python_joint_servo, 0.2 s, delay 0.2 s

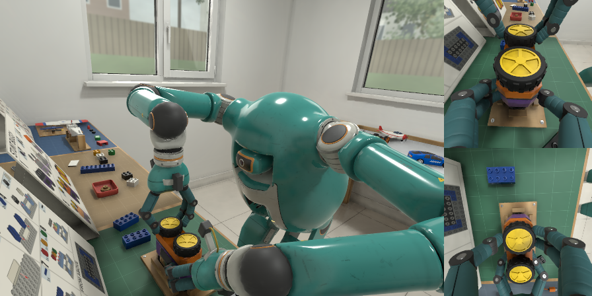R joints 123 29 -77 84 100 -90 -99, 476 72 912, -1 -1 -100, -100 0 1, 45, tips 0 -31 145, 12 30 146, -12 32 146. L joints 74 83 -59 106 -41 48 -166, 476 155 855, 0 -82 -58, -100 1 -1, 45, tips 0 32 145, 12 -31 146, -12 -30 146. Torso joints 387. Base. Camera 710 515 1255, -61 -73 -31, -78 63 6
right.servo_j([2.151, 0.508, -1.348, 1.458, 1.737, -1.576, -1.727])
right.gripper.move(0.045)
right.move_thumb(0.000, -0.031, 0.145)
right.move_index(0.012, 0.030, 0.146)
right.move_middle(-0.012, 0.032, 0.146)
left.servo_j([1.292, 1.455, -1.032, 1.858, -0.717, 0.841, -2.897])
left.gripper.move(0.045)
left.move_thumb(0.000, 0.032, 0.145)
left.move_index(0.012, -0.031, 0.146)
left.move_middle(-0.012, -0.030, 0.146)
torso.move(0.387)
base.move(0.000, 0.000, 0.000)

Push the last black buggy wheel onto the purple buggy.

right.servo_j([2.156, 0.506, -1.345, 1.458, 1.737, -1.579, -1.725])
right.move_thumb(0.000, -0.032, 0.145)
right.move_index(0.012, 0.032, 0.146)
right.move_middle(-0.012, 0.033, 0.146)
left.servo_j([1.286, 1.448, -1.041, 1.855, -0.728, 0.835, -2.898])
left.move_thumb(0.000, 0.033, 0.145)
left.move_index(0.012, -0.032, 0.146)
left.move_middle(-0.012, -0.032, 0.146)
